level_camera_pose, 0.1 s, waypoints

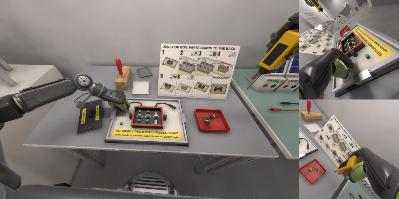R 405 146 328, 0 100 0, -28 0 96, 36, tips 16 21 124, 21 72 126, 4 72 125, -13 67 121, -28 67 109. L -141 460 331, 19 98 0, -98 19 5, 3, tips 15 -38 124, 23 -56 126, 6 -57 125, -10 -40 60, -21 -40 54. Base. Head 4 48. Camera 477, 0 75 66, 100 0 0
R601537332500600500472500596036t500500500i500500500m500500500r500500500l500500500 L465615333519598500402519505003t500500500i500500500m500500500r500500500l500500500 B500500500 E500500

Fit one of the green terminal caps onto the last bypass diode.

R601536332500600500472500596021t502534489i499480494m500489496r501496499 L465609333519598500402519505000t502485495i498508497m500507497r500499498l500499497 E501500
